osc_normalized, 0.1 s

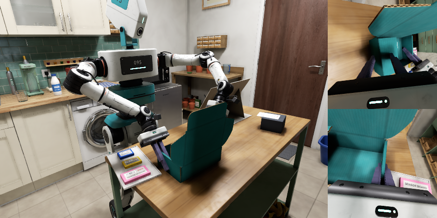R 589 -139 27, 71 -1 -70, -1 -100 0, 9. L 601 91 85, 12 -58 -81, -1 -81 58, 56. Base. Camera 1118 -525 504, -77 55 -32, 59 80 -4

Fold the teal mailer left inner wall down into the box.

[0.000, 0.000, 0.000, 0.000, 0.000, 0.000, 0.90, -0.009, -0.019, -0.008, 0.069, -0.077, 0.047, 0.12, 0.000, 0.000, 0.000]
